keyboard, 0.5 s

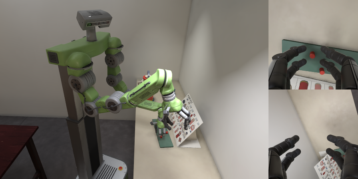R 226 559 644, 37 91 -16, -82 41 40, 64, tips 19 -40 146, 18 40 146, -18 40 146, -18 -40 146. L 233 1023 1073, 0 100 0, -24 0 97, 32, tips 18 24 147, 18 -24 147, -18 -24 146, -18 24 146. Base. Camera 1086, 1 49 87, 100 -2 0

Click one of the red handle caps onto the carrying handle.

L> d2 f29 s2 q1
